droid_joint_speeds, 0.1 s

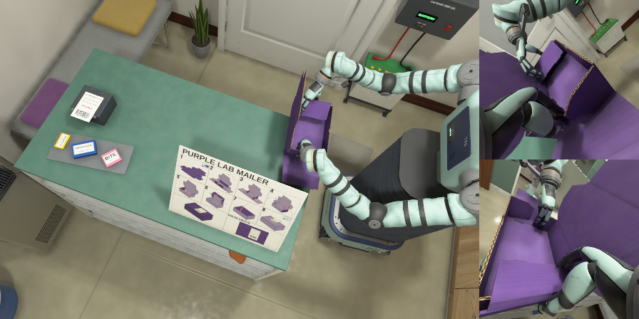R joints 48 16 -3 82 82 -107 9, 577 -120 942, -6 13 -99, 64 77 6, 65, tips 10 -1 104, 18 74 106, 4 81 105. L joints 50 18 -14 77 87 -103 -19, 572 87 919, 13 1 -99, -20 98 -1, 0, tips 5 -35 102, 17 -41 104, 4 -46 107. Torso joints 266. Base. Camera 771 665 2101, 2 -38 -92, -97 -23 8

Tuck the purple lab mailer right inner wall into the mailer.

[-0.02, -0.04, -0.04, 0.04, -0.04, 0.02, 0.04, 0.42, -0.005, -0.023, 0.001, -0.005, 0.015, 0.000, 0.000, 0.000, 0.000, -0.16, 0.07, 0.02, 0.24, -0.03, 0.04, -0.03, 1.00, 0.000, 0.000, 0.000, 0.000, 0.000, 0.000, 0.000, 0.000, 0.000, 0.000, 0.000, 0.000, 0.00]
